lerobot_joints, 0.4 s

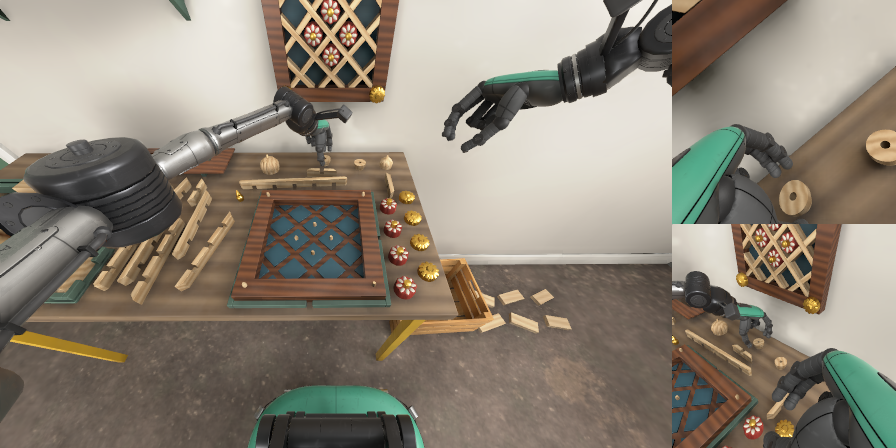R joints 79 68 -50 98 -72 66 -164, 552 -221 209, -19 53 -82, 94 35 0, 28, tips 14 25 124, 24 68 125, 6 68 125, -10 40 66, -22 39 59. L joints 94 10 -87 43 67 -46 32, 763 34 34, 5 -10 -99, -98 17 -7, 50, tips 15 -14 125, 24 -79 126, 6 -79 126, -10 -40 66, -21 -39 60. Torso joints 169. Base. Head 0 38. Camera 181 0 424, 63 0 -78, 0 -100 0
{"right_j1.pos": 78.6, "right_j2.pos": 67.6, "right_j3.pos": -50.0, "right_j4.pos": 97.8, "right_j5.pos": -71.5, "right_j6.pos": 66.0, "right_j7.pos": -164.0, "right_grip.pos": 30, "right_thumb_x.pos": 14.5, "right_thumb_y.pos": 24.8, "right_thumb_z.pos": 124.1, "right_index_x.pos": 24.0, "right_index_y.pos": 68.3, "right_index_z.pos": 125.5, "right_middle_x.pos": 6.4, "right_middle_y.pos": 68.2, "right_middle_z.pos": 125.2, "right_ring_x.pos": -10.0, "right_ring_y.pos": 40.4, "right_ring_z.pos": 66.2, "right_little_x.pos": -21.6, "right_little_y.pos": 39.2, "right_little_z.pos": 59.5, "left_j1.pos": 93.9, "left_j2.pos": 9.6, "left_j3.pos": -87.1, "left_j4.pos": 42.7, "left_j5.pos": 67.0, "left_j6.pos": -45.6, "left_j7.pos": 32.2, "left_grip.pos": 52, "left_thumb_x.pos": 15.0, "left_thumb_y.pos": -14.1, "left_thumb_z.pos": 124.5, "left_index_x.pos": 23.6, "left_index_y.pos": -79.5, "left_index_z.pos": 125.6, "left_middle_x.pos": 6.1, "left_middle_y.pos": -79.2, "left_middle_z.pos": 125.5, "left_ring_x.pos": -9.9, "left_ring_y.pos": -40.4, "left_ring_z.pos": 66.0, "left_little_x.pos": -21.2, "left_little_y.pos": -39.2, "left_little_z.pos": 59.9, "t1.pos": 169.0, "forward.pos": 0.0, "left.pos": 0.0, "turn_left.pos": 0.0, "pan.pos": 0.0, "tilt.pos": 38.3}

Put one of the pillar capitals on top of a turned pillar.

{"right_j1.pos": 78.6, "right_j2.pos": 67.6, "right_j3.pos": -50.0, "right_j4.pos": 97.7, "right_j5.pos": -71.5, "right_j6.pos": 66.0, "right_j7.pos": -164.1, "right_grip.pos": 30, "right_thumb_x.pos": 14.7, "right_thumb_y.pos": 24.0, "right_thumb_z.pos": 124.1, "right_index_x.pos": 23.9, "right_index_y.pos": 68.7, "right_index_z.pos": 125.5, "right_middle_x.pos": 6.4, "right_middle_y.pos": 68.3, "right_middle_z.pos": 125.1, "right_ring_x.pos": -10.1, "right_ring_y.pos": 40.4, "right_ring_z.pos": 65.6, "right_little_x.pos": -21.7, "right_little_y.pos": 39.4, "right_little_z.pos": 59.0, "left_j1.pos": 92.6, "left_j2.pos": 8.9, "left_j3.pos": -87.1, "left_j4.pos": 41.4, "left_j5.pos": 66.4, "left_j6.pos": -44.3, "left_j7.pos": 32.1, "left_grip.pos": 40, "left_thumb_x.pos": 15.0, "left_thumb_y.pos": -20.5, "left_thumb_z.pos": 124.5, "left_index_x.pos": 23.6, "left_index_y.pos": -72.4, "left_index_z.pos": 125.7, "left_middle_x.pos": 6.0, "left_middle_y.pos": -72.5, "left_middle_z.pos": 125.5, "left_ring_x.pos": -10.7, "left_ring_y.pos": -40.4, "left_ring_z.pos": 66.0, "left_little_x.pos": -20.6, "left_little_y.pos": -38.7, "left_little_z.pos": 59.9, "t1.pos": 169.0, "forward.pos": 0.0, "left.pos": 0.0, "turn_left.pos": 0.0, "pan.pos": 0.2, "tilt.pos": 38.2}
